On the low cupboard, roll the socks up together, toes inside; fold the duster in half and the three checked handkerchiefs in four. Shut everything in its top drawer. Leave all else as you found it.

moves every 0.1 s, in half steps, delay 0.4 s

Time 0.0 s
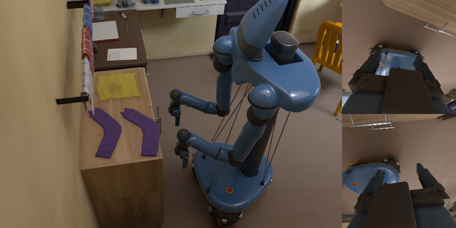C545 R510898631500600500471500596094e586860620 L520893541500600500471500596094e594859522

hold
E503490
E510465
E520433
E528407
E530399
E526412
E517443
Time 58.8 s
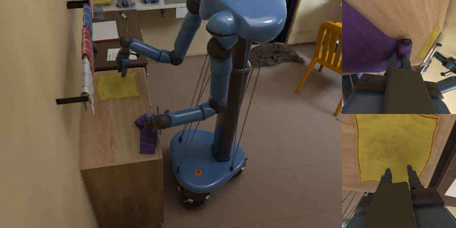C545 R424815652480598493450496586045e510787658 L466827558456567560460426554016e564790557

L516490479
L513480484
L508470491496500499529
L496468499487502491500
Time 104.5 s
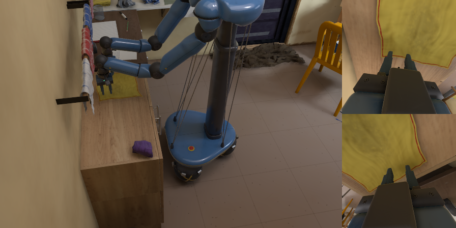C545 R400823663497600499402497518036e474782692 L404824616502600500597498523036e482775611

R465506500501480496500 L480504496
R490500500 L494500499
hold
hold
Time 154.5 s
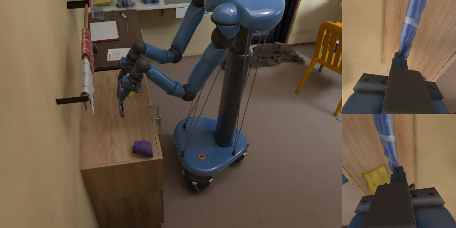C545 R430786600448585491417447484002e507780652 L437785559448585490583553516002e526789576

B500516500
B500506500
hold
hold
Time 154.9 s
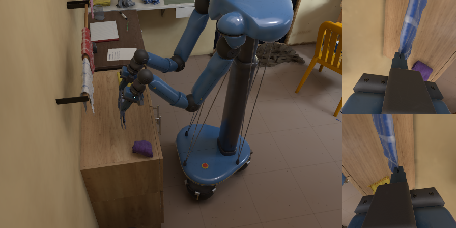C545 R433786582448585491417447484002e511780633 L441786540448585490583553516002e530789557

hold
hold
hold
R465508469 L465508469 B500500500
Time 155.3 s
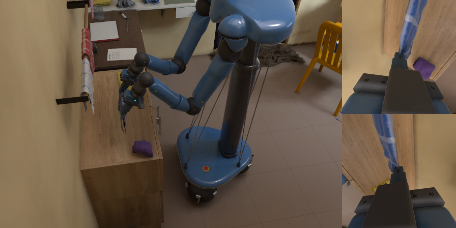C545 R434786576448585491417447484002e512780629 L442785535448585490583553516002e531789553

R431516444500500498500 L432516442500500498500
R423520436 L423522434
R432522440 L430524438
R445520445500500500500 L443522444500500500500
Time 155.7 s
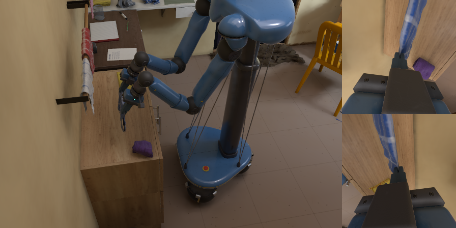C545 R434786577448585490417447484002e512780629 L442785535448585490583553516002e531789554

R456518453 L456518453
R465518461498500500500 L465518461500500500500
R469522468498500498500 L469522468500500498500
R476524475 L476524475
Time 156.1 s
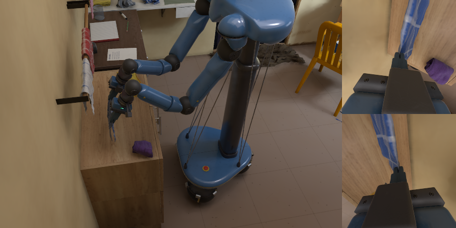C545 R419790564449586491416448484002e502769621 L427790523449586491584552516002e521783547

R485524483 L485526483
R496524491 L496524491
R507524497 L507524497
R518526503500500502500 L518524503498500502500
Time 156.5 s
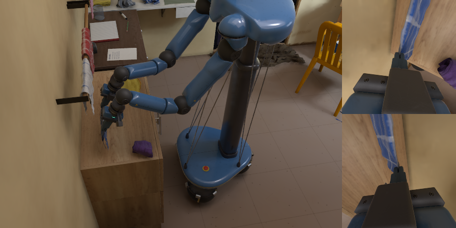C545 R410795555450586491415449484002e496759615 L418795514450586491585551516002e516778543

R526526505499500504500 L525528507497500504500
R529528506499500506500 L529528506499500506500
R529528506 L529528506
R528528505499500506500 L528528505499500504500
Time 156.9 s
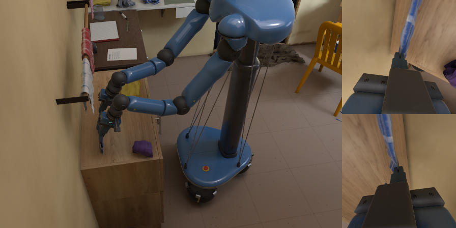C545 R408800553450586491415449484002e495756614 L416800511450586491585551516002e516778542

R526526505499500506500 L526528505499500506500
R526528505499500506500 L526526505499500508500
R525526507499500508500 L526526505499500508500
R525526507499500508500 L526526505499500506500
